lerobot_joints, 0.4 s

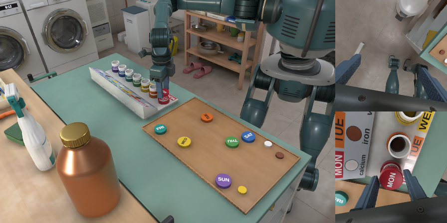R joints 102 91 -109 115 -94 83 -70, 346 -434 59, 0 -1 -100, -100 -8 0, 47. L joints 115 51 -98 101 -72 98 -130, 446 242 235, 0 0 -100, 0 -100 0, 110. Torso joints 333. Base. Camera 1046 -31 596, -69 -38 -62, -45 89 -5
{"right_j1.pos": 101.5, "right_j2.pos": 90.7, "right_j3.pos": -109.2, "right_j4.pos": 115.3, "right_j5.pos": -94.0, "right_j6.pos": 83.2, "right_j7.pos": -69.9, "right_grip.pos": 43, "left_j1.pos": 115.1, "left_j2.pos": 51.0, "left_j3.pos": -98.3, "left_j4.pos": 101.1, "left_j5.pos": -72.4, "left_j6.pos": 98.1, "left_j7.pos": -129.8, "left_grip.pos": 100, "t1.pos": 332.8, "forward.pos": 0.0, "left.pos": 0.0, "turn_left.pos": 0.0}

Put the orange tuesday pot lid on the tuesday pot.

{"right_j1.pos": 102.9, "right_j2.pos": 88.8, "right_j3.pos": -106.3, "right_j4.pos": 117.7, "right_j5.pos": -91.9, "right_j6.pos": 87.0, "right_j7.pos": -65.9, "right_grip.pos": 43, "left_j1.pos": 115.0, "left_j2.pos": 51.1, "left_j3.pos": -98.3, "left_j4.pos": 101.0, "left_j5.pos": -72.4, "left_j6.pos": 98.1, "left_j7.pos": -129.8, "left_grip.pos": 100, "t1.pos": 332.8, "forward.pos": -0.2, "left.pos": 0.0, "turn_left.pos": 0.0}
